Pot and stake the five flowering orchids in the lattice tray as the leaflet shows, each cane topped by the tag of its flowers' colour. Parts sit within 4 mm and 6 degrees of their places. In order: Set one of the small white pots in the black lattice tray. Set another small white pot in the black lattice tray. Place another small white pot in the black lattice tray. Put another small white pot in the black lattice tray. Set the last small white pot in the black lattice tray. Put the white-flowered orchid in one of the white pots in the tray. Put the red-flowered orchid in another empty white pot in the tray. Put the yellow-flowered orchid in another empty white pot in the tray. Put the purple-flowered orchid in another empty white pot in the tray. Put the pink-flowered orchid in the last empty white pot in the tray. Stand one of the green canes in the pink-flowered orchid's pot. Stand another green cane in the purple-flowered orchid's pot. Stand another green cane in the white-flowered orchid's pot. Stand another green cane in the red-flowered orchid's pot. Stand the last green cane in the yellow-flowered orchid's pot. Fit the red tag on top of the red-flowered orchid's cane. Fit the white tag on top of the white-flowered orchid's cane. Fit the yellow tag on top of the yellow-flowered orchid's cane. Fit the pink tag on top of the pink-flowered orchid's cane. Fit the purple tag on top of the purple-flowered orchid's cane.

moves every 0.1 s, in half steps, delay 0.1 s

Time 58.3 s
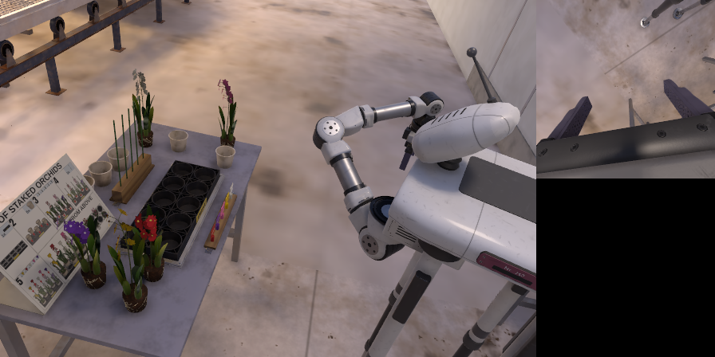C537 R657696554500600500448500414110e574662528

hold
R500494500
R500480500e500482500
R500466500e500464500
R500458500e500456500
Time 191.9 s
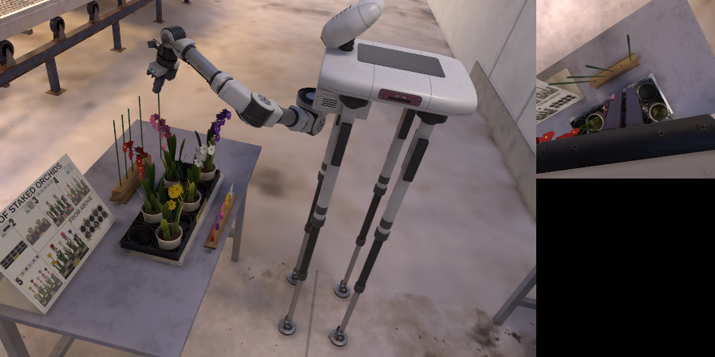C537 R430672589469594515543500590004e521655539

R567460442500464498500e554494468
R532480435500468498500e530512475
R501502437500478498500e513514484
R490508459500488500500e506506493
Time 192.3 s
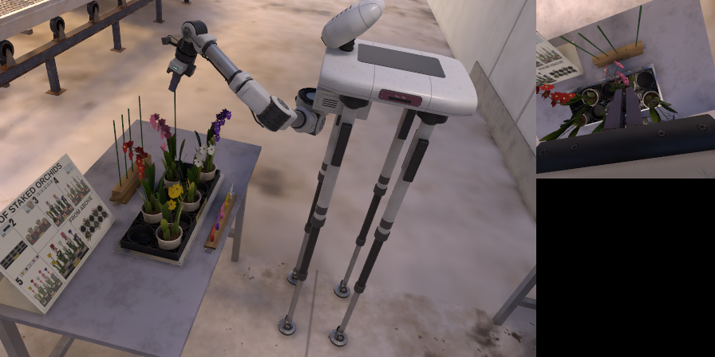C537 R441666577467594508522500597004e529655534

hold
hold
hold
R500528500
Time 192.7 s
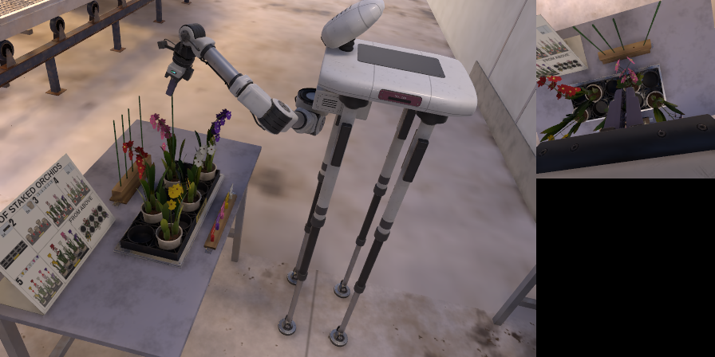C537 R440667574466594507519500598004e530655534

R502558498
R504576499
R504578499
R502574500
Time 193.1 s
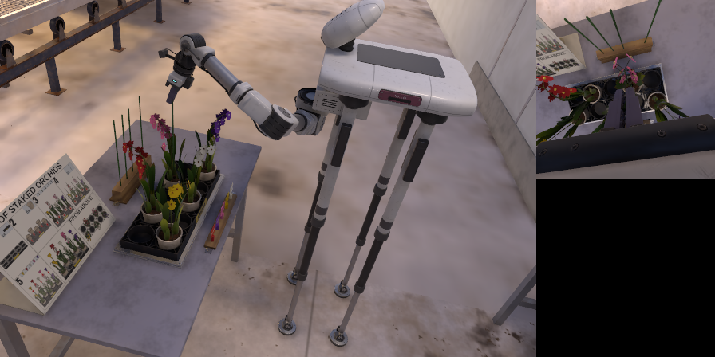C537 R440679574466594507519500598004e532662529

R500570500
R498558500
R498548500
R500532500
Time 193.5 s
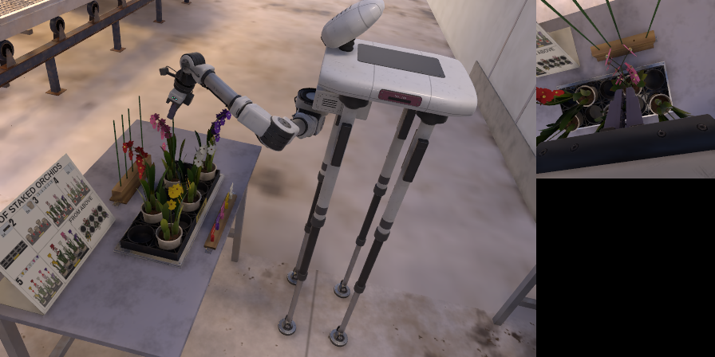C537 R440692574466594506519500598004e533668526

R500522500
R500510500
hold
R500502500
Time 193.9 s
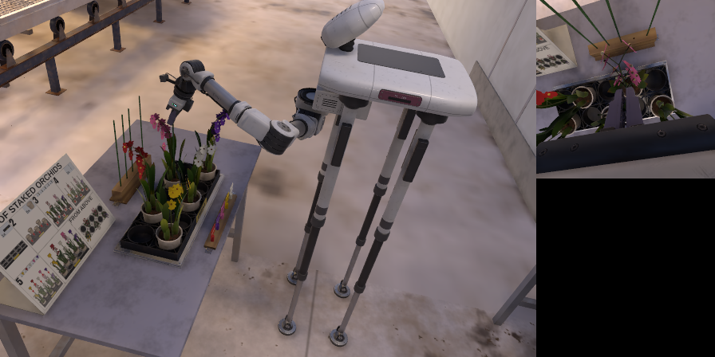C537 R440696574466594506519500598004e533669526

hold
R500502500500500500522
hold
hold
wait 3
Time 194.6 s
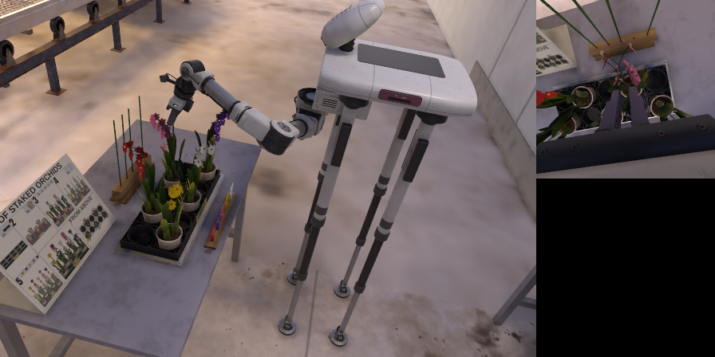C537 R440696574466594506519500598026e533670526

R502494500
R509474498
R517450495
R521436496
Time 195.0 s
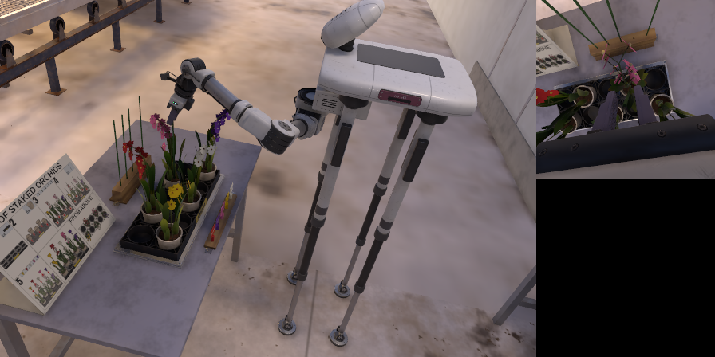C537 R441693573466594506519500598026e534669526

R518436502500502500500
R490452520498510500500
R459472543500520500500
R433492560500528500500
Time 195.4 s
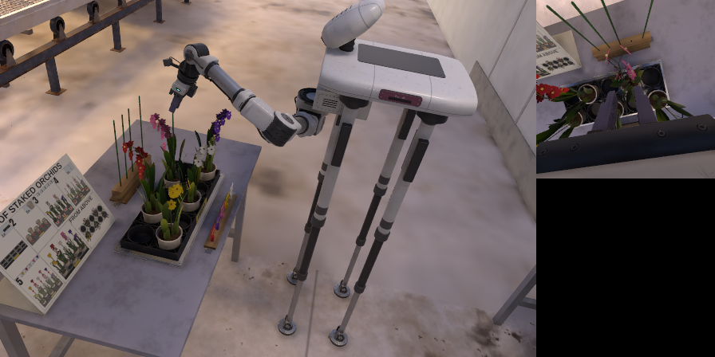C537 R440681577467594509526500596026e531662530

R419504567500532500500
R416508570500532500500
R416510570500532500500
R416510570500532502500
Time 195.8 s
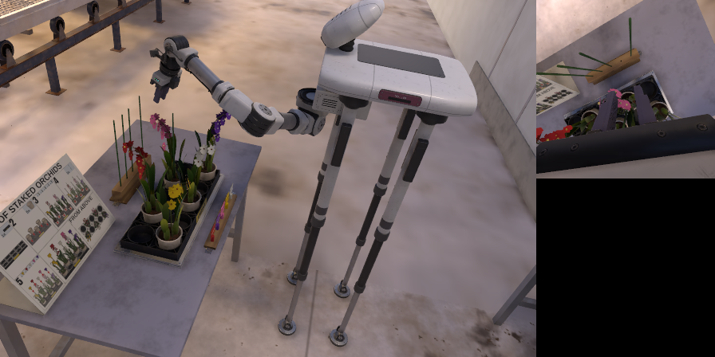C537 R425681590470594515545500589026e517663539

R418510569500530502500
R429508559500526502500
R444506546500520500500
R468504526500512502500
